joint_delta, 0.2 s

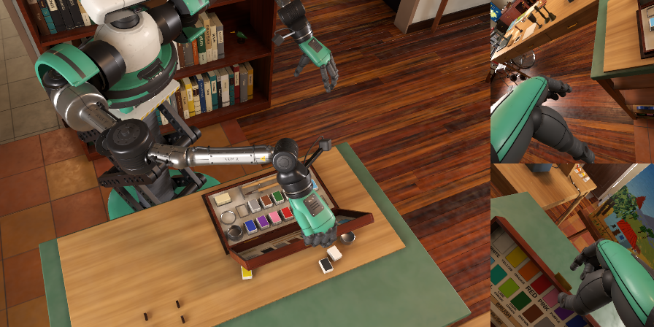R joints 101 16 -83 46 61 -73 47, 733 -151 197, -1 0 -100, 97 -25 -1, 26, tips 15 18 124, 15 75 125, 6 43 74, -10 40 66, -21 39 59. L joints 86 94 -75 128 70 -62 40, 449 342 148, 1 0 -100, -100 -1 -1, 96, tips 15 12 123, 21 -106 124, 4 -106 125, -13 -107 122, -28 -104 102. Torso joints 243. Base. Camera 883 -636 1075, -35 50 -79, 82 58 0

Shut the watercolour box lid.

R496501499502498504503500t500500500i500500500m500500500r500500499l500500500
